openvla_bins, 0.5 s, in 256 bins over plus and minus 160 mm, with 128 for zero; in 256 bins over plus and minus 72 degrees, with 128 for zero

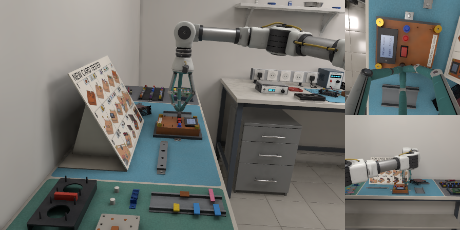R 29 -26 1126, -6 95 31, -91 -18 38, 0, tips 0 -5 199, 6 3 200, -4 3 200. Base. Camera 398, 6 -95 -31

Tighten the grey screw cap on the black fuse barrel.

128 133 129 128 128 128 0 128 128 128 128 128 128 128 128 128 128 128 128
